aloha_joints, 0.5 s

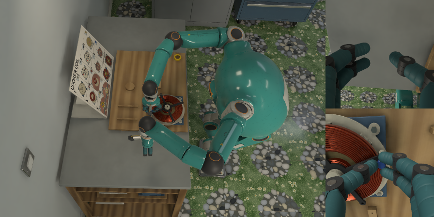R joints 126 16 -83 68 102 -90 74, 474 120 72, -5 -9 -99, 100 7 -6, 1, tips 0 -11 145, 12 7 147, -12 8 146. L joints 132 97 -100 106 -72 87 -49, 471 369 145, -1 0 -100, 12 -99 0, 26, tips 0 22 145, 12 -21 146, -12 -21 146. Torso joints 382. Base. Camera 410 985 1552, 0 -51 -86, -100 -8 4
[2.307, 1.690, -1.744, 1.857, -1.261, 1.514, -0.847, 0.20, 0.000, 0.022, 0.145, 0.012, -0.021, 0.146, -0.012, -0.021, 0.146, 2.200, 0.283, -1.456, 1.188, 1.786, -1.577, 1.287, 0.01, 0.000, -0.011, 0.145, 0.012, 0.007, 0.147, -0.012, 0.008, 0.146, 0.382, 0.000, 0.000, 0.000]

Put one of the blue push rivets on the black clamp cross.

[2.307, 1.690, -1.744, 1.856, -1.260, 1.515, -0.848, 0.20, 0.000, 0.022, 0.145, 0.012, -0.021, 0.146, -0.012, -0.021, 0.146, 2.199, 0.279, -1.456, 1.187, 1.784, -1.576, 1.290, 0.00, 0.000, -0.004, 0.143, 0.012, 0.002, 0.145, -0.012, 0.003, 0.145, 0.382, 0.000, 0.000, 0.000]
